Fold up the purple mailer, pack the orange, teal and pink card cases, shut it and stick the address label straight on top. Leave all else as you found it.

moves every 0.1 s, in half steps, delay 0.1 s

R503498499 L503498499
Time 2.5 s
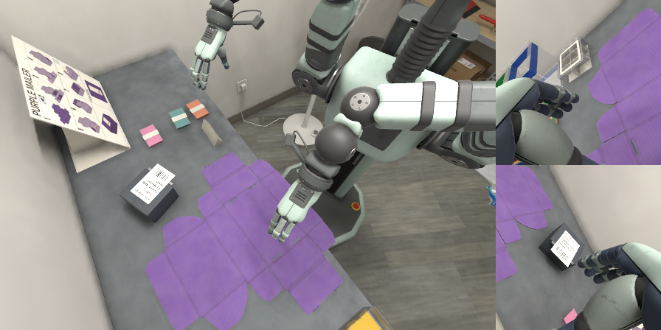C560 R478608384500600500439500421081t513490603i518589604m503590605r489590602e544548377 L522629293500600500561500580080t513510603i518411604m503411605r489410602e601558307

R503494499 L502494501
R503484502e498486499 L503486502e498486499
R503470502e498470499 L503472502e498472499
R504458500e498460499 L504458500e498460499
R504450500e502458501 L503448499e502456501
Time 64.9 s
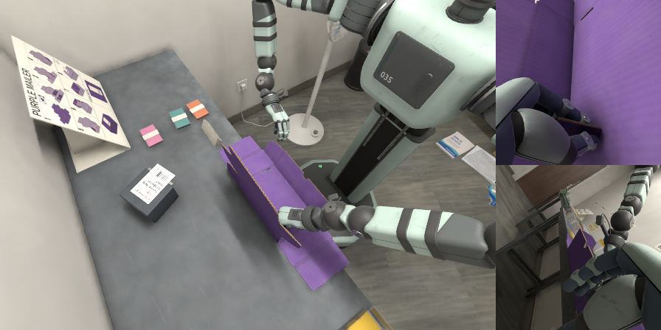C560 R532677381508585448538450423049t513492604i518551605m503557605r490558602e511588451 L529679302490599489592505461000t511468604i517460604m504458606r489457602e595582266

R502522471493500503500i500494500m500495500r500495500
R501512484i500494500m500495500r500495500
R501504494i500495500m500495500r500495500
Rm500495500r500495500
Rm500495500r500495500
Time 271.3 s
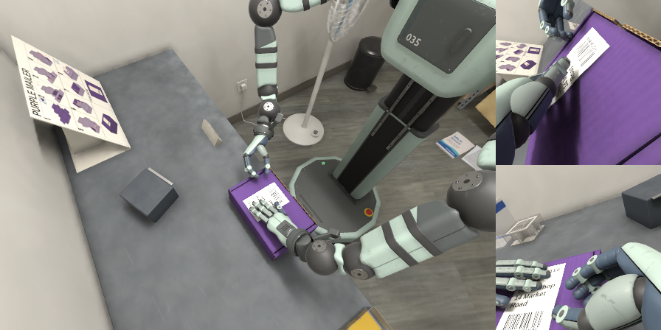C560 R511658335536537414407511466018t513524604i517555605m504554605r490553601e512585422 L521671298484597516563523426023t547413563i522381584m503372587r485380583e590583284

Rr499504502 Li500500499m500514512
L503516502i500499498m500513512
R506510499r499505502 L495516511i500499498m500513511r501501501
Rr498505502 L492514516i500499497
Rr498506502 L496514514i500499497m500512511
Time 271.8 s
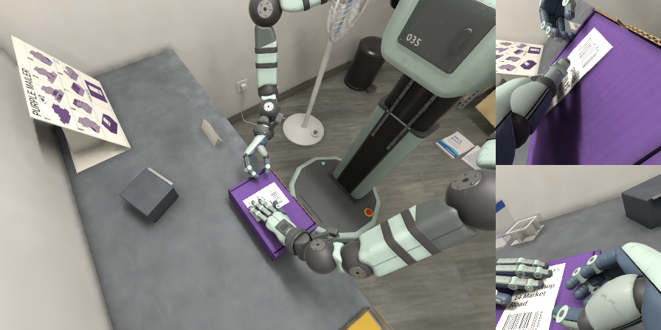C560 R512658335536537414407511466018t513524604i517555605m504554605r490553602e512585422 L520671299484597516564523426023t547413563i522381584m504373587r485380584e589583284

L506516502i501498496
Rr498506502 L518516483i501498496m500511510
Rr498507502 L526514469i501498495m500510509r500499500
Rr497507502 L534512458
L534512460r499500500
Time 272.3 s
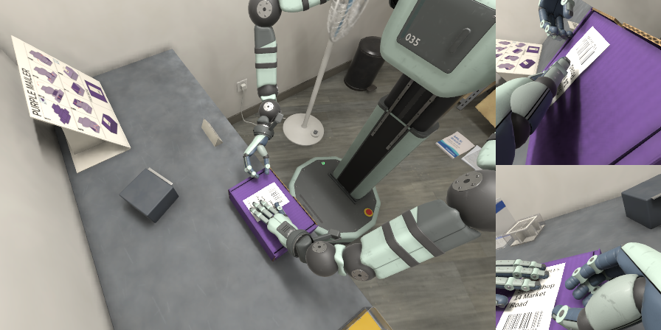C560 R511658335536537414407511466018t513524604i517555605m504554605r490553602e512585422 L523671295485598515564521426025t547413563i523380581m504371585r485378582e591583282

Rr497508502 L530512471i500499500r500502502
L532512490i500501502r500501500
L543512506i499502503
Rr497508502 L544514516i500501501
Rr497509502 L533514519i500501501r501500499
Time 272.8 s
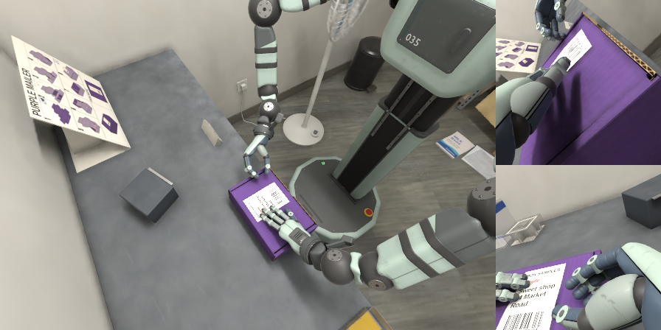C560 R512658335536537414407511466018t513524604i517555605m504554605r490553602e512585422 L529671294485598515564521426024t547413563i522380581m500371586r485379583e593579279

L516514524r501500498
Rr497509502 L499514535i500499500m504512511r501500498
Rr497509502 L488512545i500499499m505511511r501500498
L482512548r501499497
L485514543m506511510r500499496
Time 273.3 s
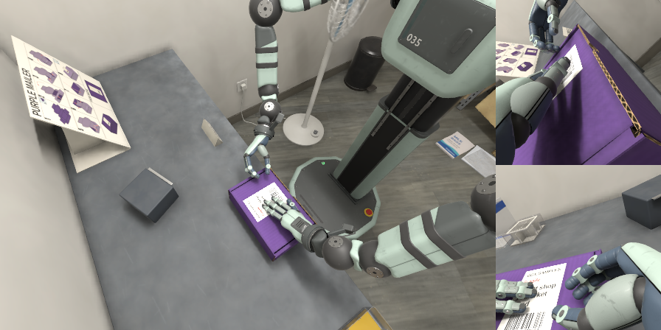C560 R512658335536537414407511466018t513524604i517555605m504554605r489554602e512585422 L529671301484598515565522427024t547413563i523379581m500372587r486379584e592576280

L497512531m506510510
Rr497509502 L515512526r500500496
L531512526495502492500m506510510r500500499
L538510522m506510510r499498500
L531510510m506510509r500500502
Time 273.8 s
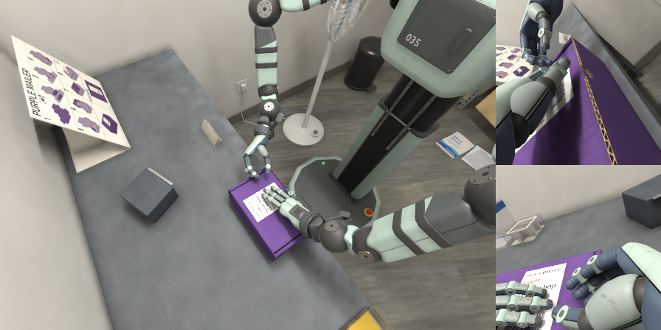C560 R512658335536537414407511466018t513524604i517555605m504554605r489554602e512585422 L531672309485598516565521427025t547413563i523380581m503371586r486379580e589574282

L527512495r500500502
L529512480m505510509r500501502
L533510466m504512511
Rr497510502 L534510460m502512511
L533512459m501512511r500502502
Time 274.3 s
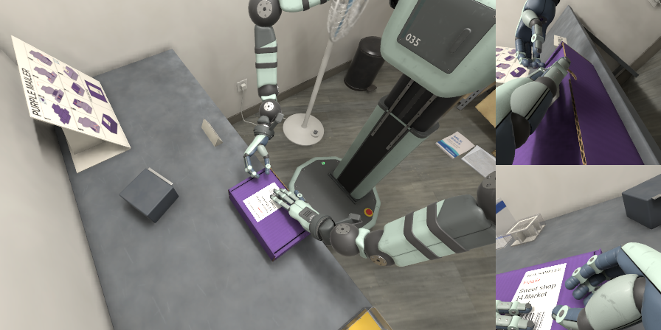C560 R512658335536537414407511466018t513524604i517555605m504554605r489554602e512585422 L537672306486598515564521426025t547413563i523379581m508371585r485377581e591572279

L528512463
Rr497510503 L522512473m500512512
Lm498512512r500501501
Lr500502501
Lm497513513r500502502
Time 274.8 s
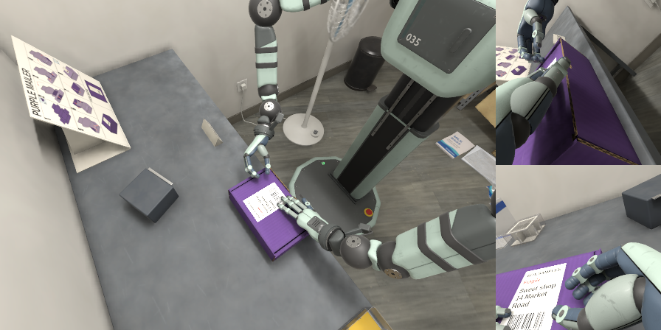C560 R512658335536537414407511466018t513524604i517555605m504554605r489555603e512585422 L541672301486598516564521426025t547413563i523379581m509370584r485377581e594572277

Lm497513513
L506512490m496514513r500501501
Rr498509502 L509516486495498492500m496514513r500502502
L509518482494498491500m495514514r500502503
L509518482492498490500i500501501m495515514
Rr497509501 L505518489m494516515r499503503
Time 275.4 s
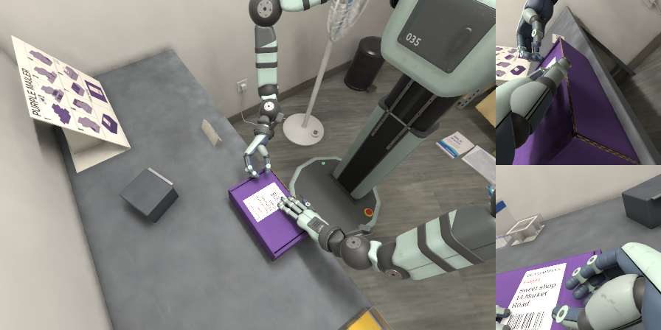C560 R512658336536537414407511466018t513524604i517555605m504554605r490555603e512585422 L541673300487598515563520425026t547413563i523379580m508369582r485376579e594572277

L496518502i500501502m494517516r499504505
L488520516i499501502m493518517r499504505
L479520529r499504505
L474520541m492518516
Rr497507502 L474522541i499502502m493518516r500505505
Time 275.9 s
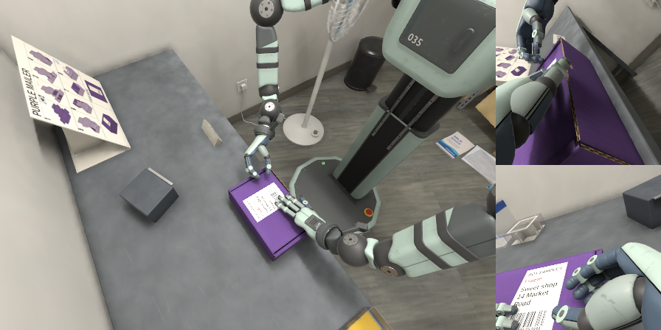C560 R512658335536537414407511466018t513524604i517555605m504554605r489557602e512585422 L539672303485598516563521426026t547413563i523379581m505370584r485377581e593573278

L478522531i500502502m495518516r501503504
Rr497506502 L483520515i500501501m498518516r501504504
L478520498i500501501m498518516r501504504
L467520481m499518516r500505504
Rr498505501 L467520474i500501501m498518516r499503503
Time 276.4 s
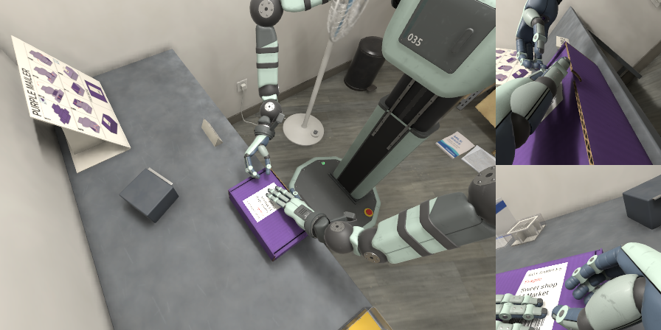C560 R512658335536537414407511466018t513524604i517555605m504554605r489557603e513585422 L531672308484597516563522426025t547413563i522380581m503371585r486378582e589576282

Rr498504500 L481520474
Rr498503500 L500518469
Rr498503500 L516518456m493519516r498504505
Rr498503501 L527518446m493519516
Rr498503501 L536518442493494489500m494519516r498505505
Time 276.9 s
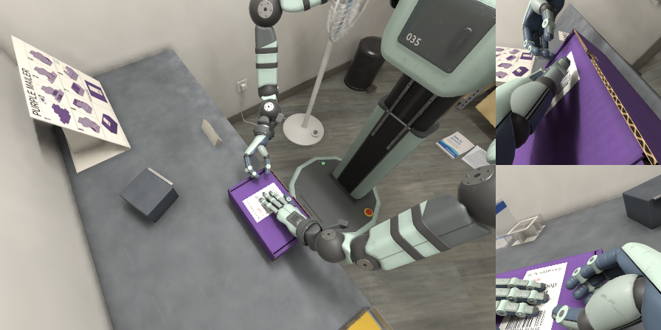C560 R512658335536537414407511466018t513524604i517555605m504554605r490556602e513585422 L529672302486598515563521425025t547413562i523379581m504370584r486378581e590577281

Rr498503501 L534518450m495520517r498504504
L525518461m496520517r499504504
Rr498502501 L504518467m498521517r499504505
L482518465
L472520466m498521518r499505505
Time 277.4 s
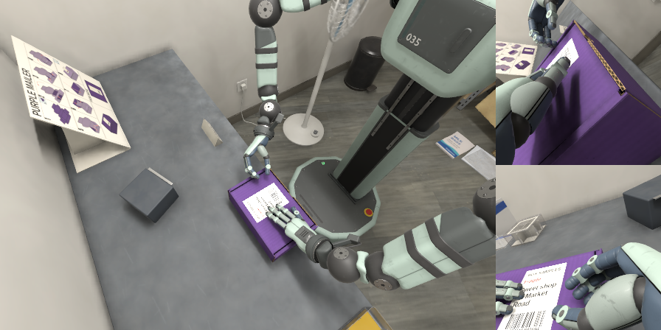C560 R512658335536537414407511466018t513524604i517555605m504554605r490557603e513585421 L532672293486598515563520425025t547413562i523379581m504370584r485378581e593580279

Rr498501500 L474520474i499501502
Rr498500499 L477520492r499505505
Rr498499499 L476520511m492521517r499504504
L475522529m492520517
Rr498499500 L472522541m491520516r499503503
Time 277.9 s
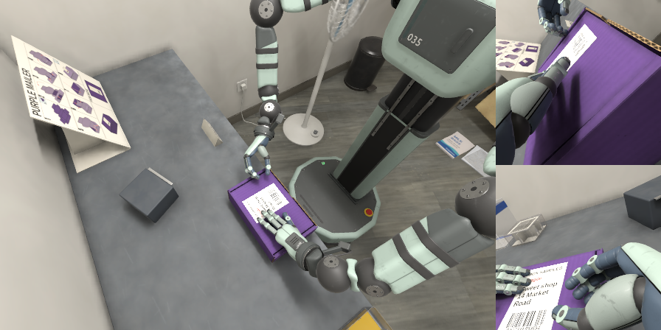C560 R512658335536537414407511466018t513524604i517555605m504554605r490557602e513585421 L525671290485598515563521425024t547413562i522380582m508372586r485379583e593585282

L474522545m491519515r499502502
L479522541i501500500
Rr498499500 L486522529
L497522517i501500499m497518514r500501501
Li500498498r501501501
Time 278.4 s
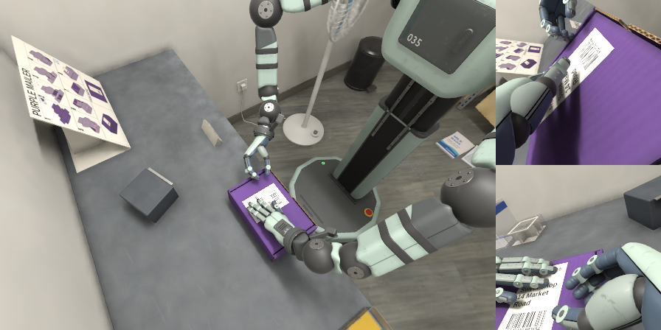C560 R512658335536537414407511466018t513524604i517555605m504554605r489556602e513585421 L519671299484597516564522427023t547413563i522380583m498373587r484380583e588584286

Rr498499501 Lm500517514
Li500499498m501517514
R502504508t500496500i500504500m500504500r498503501 L503514507i500498497r502501501
R502492511t500492500i500507500m500508500r498507500 L503500507m502516514
R501476513t500490500i500510500m500511500r498508499 L504482505m503516513
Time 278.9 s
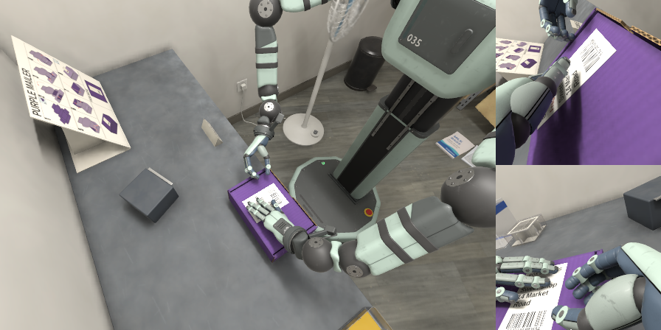C560 R512657335536537415407511466021t513522604i517557605m504556605r488557603e512585422 L519671299485598515564522427023t547413563i522381583m498374588r485380584e588584286

R499460516t500488500i500511500m500512500r498514499 L506468502i500498497r500498498
R499454516t500488500i500512500m500512500r501514499 L510458499i500498498m504510508
R502458515t500488500i500512500m500512500r502513500 L515456495m504504503
R497466519t500488500i500512500m500511500r503511500 L522456483m504491494
R489472529t500488500i500511500m500511500r502510500 L538460465i501498497m502486488
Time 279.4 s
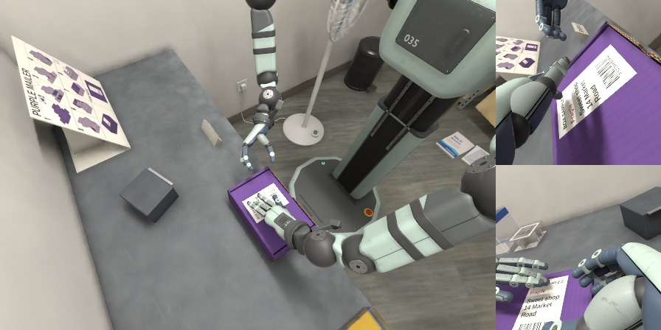C560 R511648339536537415407513466055t513506605i517574605m504574605r488575602e510576427 L520661299490599512565516426017t547413563i522379581m502387599r486379582e586570283

R482474536t500488499i500510500m500511500r501510500 L556462448m501486488
R478476543t500489499i500510499m500511500r500508500 L571464436m500491491
R476478546r500506500 L578464429
R477482547r500504500 L579468427i500498498
R479484541r500503500 L572472434
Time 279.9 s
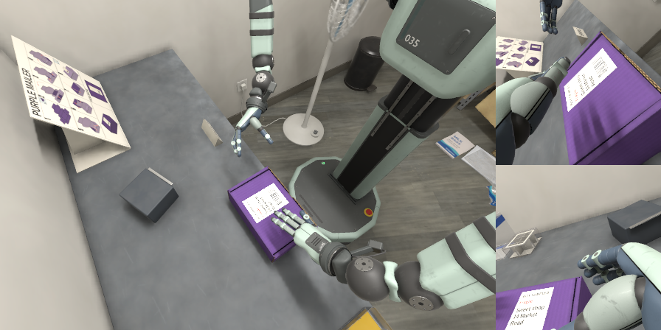C560 R505641350536537415407513466081t513490603i518589604m503589605r489588602e510569437 L537651283490599512565516426025t547413563i523379582m504371586r486379582e596557275

R482488532 L559478447
R489492521 L539486465
L519494486i500501501
hold
hold
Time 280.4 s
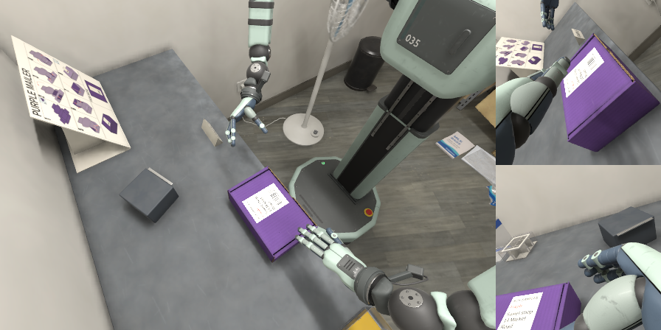C560 R502639355536537415407513466081t513490603i518589604m503589605r489590602e511565443 L548648273490599512565516426025t547413563i523379580m504371585r486379582e605553269

Li500501501
hold
L502500501
R504500500 L503500499
hold
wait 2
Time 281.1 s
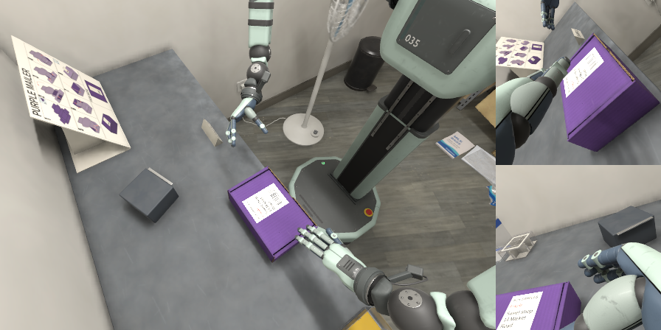C560 R502639355536537415407513466081t513490603i518589604m503589605r489590602e511566443 L548648273490599512565516426025t547413563i523380581m504371585r486379582e605553269

hold
hold
hold
hold
hold
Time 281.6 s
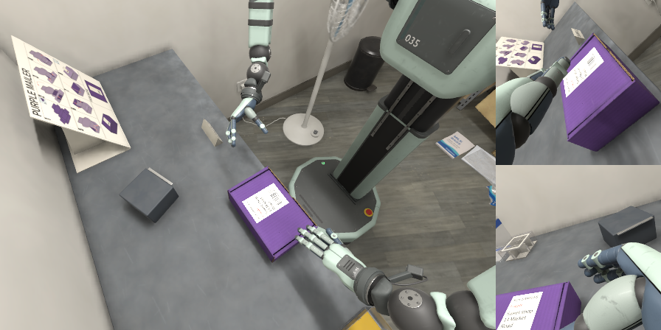C560 R502639355536537415407513466081t513490603i518589604m503589605r489590602e511566443 L548648273490599512565516426025t547413563i523380581m504371585r486379582e605553269

done
